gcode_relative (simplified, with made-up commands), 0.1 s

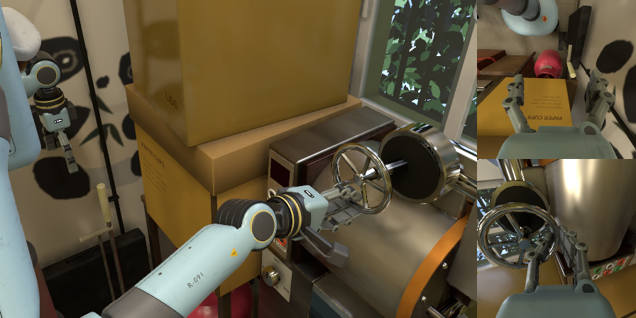R 512 -367 1162, 96 -1 -28, -28 7 -96, 11. L 200 242 1033, 0 0 -100, 0 100 0, 104. Camera 12 -738 1650, 48 67 -56, 81 -58 0

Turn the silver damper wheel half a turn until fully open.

T1 G91 G1 X-0.2 Y8.1 Z3.6 A9.8 B-0.1 C-0.1 S6.5
T2 G91 G1 X0.0 Y0.1 Z0.0
